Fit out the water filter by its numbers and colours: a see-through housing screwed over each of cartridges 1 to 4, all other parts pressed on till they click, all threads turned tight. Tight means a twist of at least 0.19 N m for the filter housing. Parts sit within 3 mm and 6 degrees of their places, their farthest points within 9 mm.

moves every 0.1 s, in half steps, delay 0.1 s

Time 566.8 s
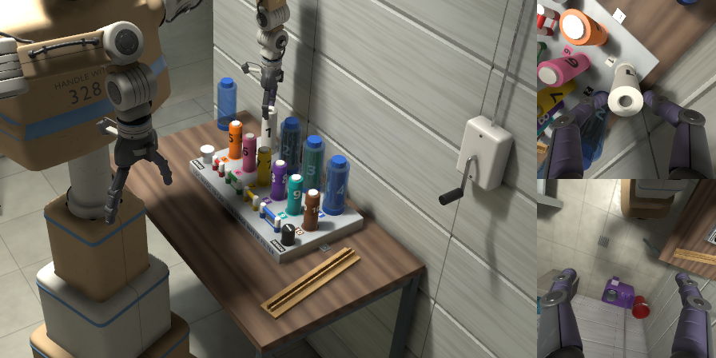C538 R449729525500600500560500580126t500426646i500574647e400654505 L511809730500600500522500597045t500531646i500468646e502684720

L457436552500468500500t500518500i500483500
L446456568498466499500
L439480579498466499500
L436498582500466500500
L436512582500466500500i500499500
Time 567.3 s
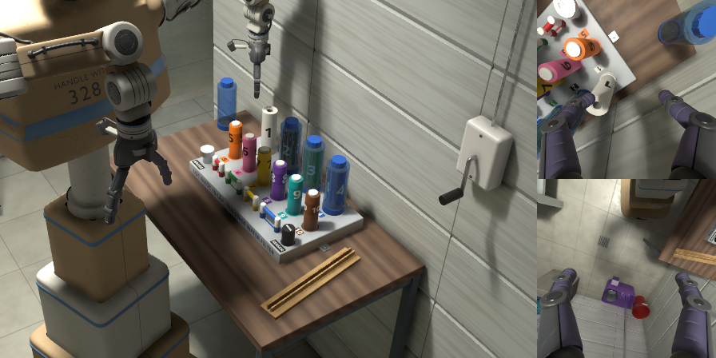C538 R449729525500600500560500580126t500426646i500574647e400654505 L499798745500600500494500600083t500550646i500450647e500676719

L437516580501466498500
L437520580501466498500
L437522578502466499500
L443522572502466501500
L452520562500468500500
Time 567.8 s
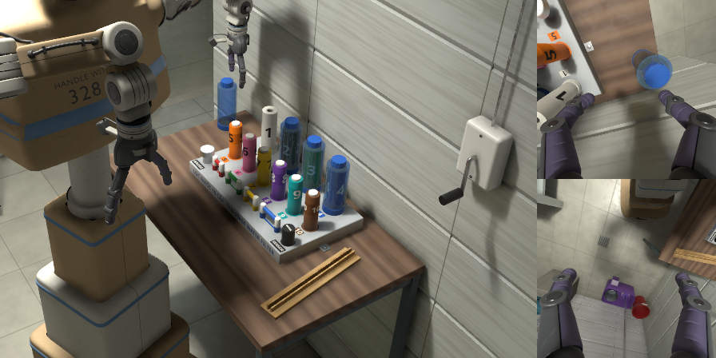C538 R449729525500600500560500580126t500426646i500574647e400654505 L484804766500600500464500593084t500551646i500450647e493691728

L463516544501472498500
L476512527501478498500
L488506513502486499500
hold
hold
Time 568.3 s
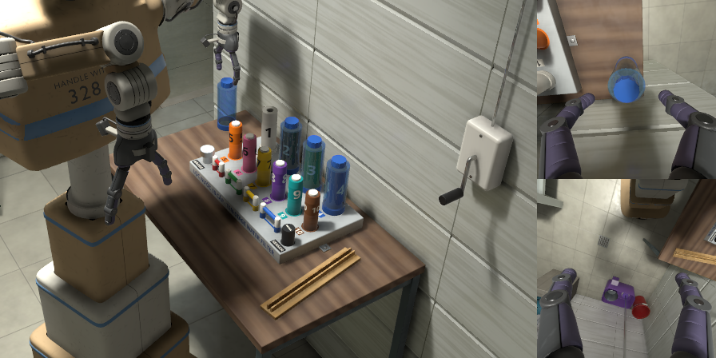C538 R449729525500600500560500580126t500426646i500574647e400654505 L477808774500600500447500585084t500551646i500450647e485703732

hold
L498524499t500494500i500506500
L496548499t500488500i500512500
L496558499i500512500
L498546501t500493500i500511500
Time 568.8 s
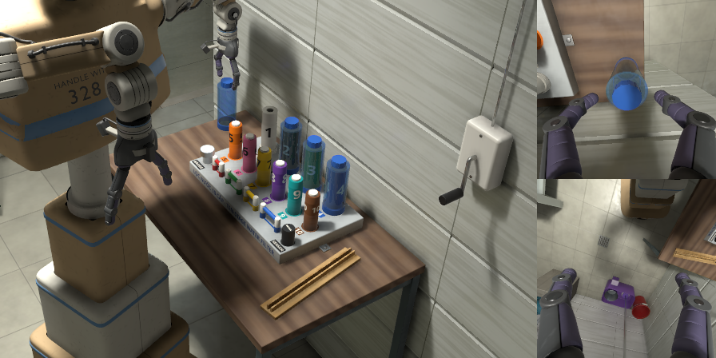C538 R449730525500600500560500580126t500426646i500574647e400654505 L477814774500600500447500585068t500542646i500457647e483706732

L498528499t500497500i500505500
L498512499t500496500i500501500
Lt500491499i500515498
Lt500480496i500530492
Lt500473492i500541485
L496494499i500538486
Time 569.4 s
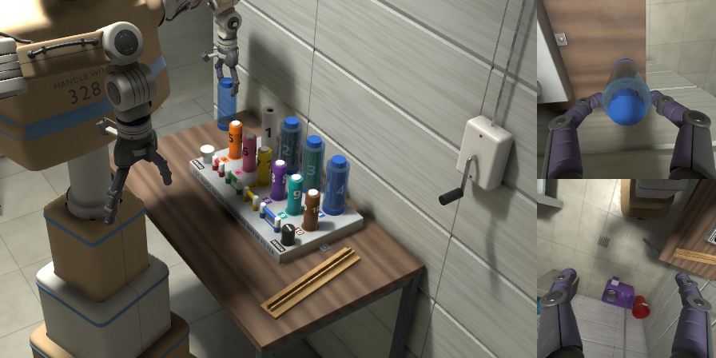C538 R449730525500600500560500580126t500426646i500574647e400654505 L478820774500600500447500585055t500537646i500465646e480712733

L496480499t500474493i500536488
L499462498500498500500t500478494i500533490
L505440491500486500500t500480495i500530491
L511424482500470500500t500481496i500528492
L519412468498462499500t500482496i500527493
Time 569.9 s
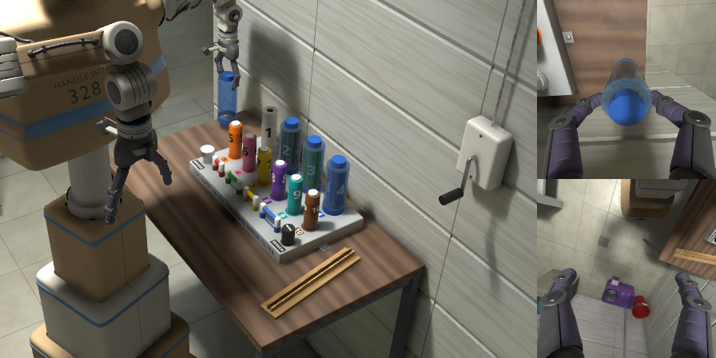C538 R449729525500600500560500580126t500426646i500574647e400654505 L478812773500600501441499581055t500536646i500465646e484706732

L526414457498462499500
L535416449498460499500i500526493
L539422442500460500500t500483497
L542428439498460501500i500526494e543420449
L544434437498462501500e535426447
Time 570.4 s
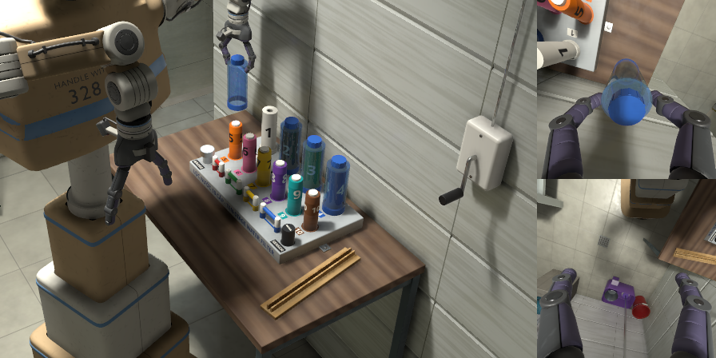C538 R449730525500600500560500580126t500426646i500574647e400654505 L487791762500600501417499556055t500537646i500465646e496683724

L546434436498462499500
L545436435498462499500
L545434433498460499500
L545436435500460500500
L545438433500462500500
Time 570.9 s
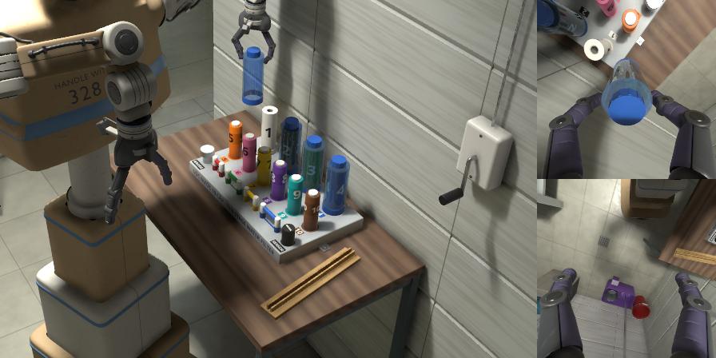C538 R449729525500600500560500580126t500426646i500574647e400654505 L499775745500600501403500524055t500537646i500465647e503664710

L547446434498462499500e507448436
L543470439498462499500
L537494448498462499500
L522514466498468499500
L508520486498474499500
